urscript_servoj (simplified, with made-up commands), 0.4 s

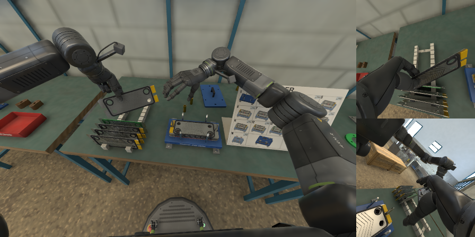R joints 84 27 -71 66 143 -84 -86, 482 -27 226, -13 51 -85, -49 71 50, 96, tips 15 -18 120, 21 109 123, 4 112 122, -13 111 119, -28 109 99. L joints 104 51 -87 102 79 -86 74, 508 224 220, -17 -21 -96, -92 -32 23, 0, tips 15 -40 124, 25 -53 126, 6 -54 124, -10 -41 57, -21 -41 52. Torso joints 299. Base. Head -3 46. Camera 91 -3 538, 67 -3 -75, -5 -100 0
right: servoj([1.4597, 0.4727, -1.2402, 1.1520, 2.4987, -1.4704, -1.5017])
right: rq_move(0)
right: set_thumb([0.015, -0.018, 0.120])
right: set_index([0.021, 0.109, 0.123])
right: set_middle([0.004, 0.112, 0.122])
right: set_ring([-0.013, 0.111, 0.119])
right: set_little([-0.028, 0.109, 0.099])
left: servoj([1.8072, 0.8869, -1.5162, 1.7737, 1.3815, -1.5013, 1.2855])
left: rq_move(255)
left: set_thumb([0.015, -0.040, 0.124])
left: set_index([0.025, -0.053, 0.126])
left: set_middle([0.006, -0.054, 0.124])
left: set_ring([-0.010, -0.041, 0.057])
left: set_little([-0.021, -0.041, 0.052])
set_torso([0.299])
set_base([0.000, 0.000, 0.0000])
set_head([-0.0473, 0.8040])

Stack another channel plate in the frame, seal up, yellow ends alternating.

right: servoj([1.2779, 0.6147, -1.0728, 1.5140, 2.4457, -0.8631, -1.1718])
right: set_thumb([0.014, -0.017, 0.120])
right: set_index([0.022, 0.113, 0.121])
right: set_little([-0.028, 0.110, 0.099])
left: servoj([1.8162, 0.7183, -1.4841, 1.6594, 1.5607, -1.7036, 1.8572])
left: set_thumb([0.018, -0.061, 0.115])
left: set_index([0.020, -0.041, 0.120])
left: set_middle([0.005, -0.046, 0.121])
left: set_little([-0.021, -0.042, 0.051])
